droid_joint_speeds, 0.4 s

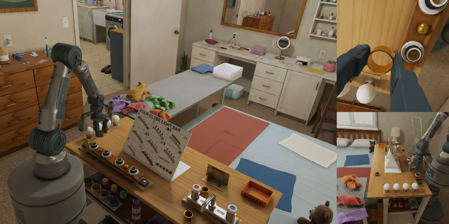R joints -18 22 130 0 27 -72, 415 126 916, 2 0 -100, -100 0 -2, 41. Torso joints 187. Base. Camera -485 -1060 1863, 72 52 -46, 62 -78 7

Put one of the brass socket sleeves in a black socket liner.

[-0.05, -0.25, 0.37, 0.00, -0.11, 0.05, 0.63, 0.000, 0.000, 0.000, 0.000]
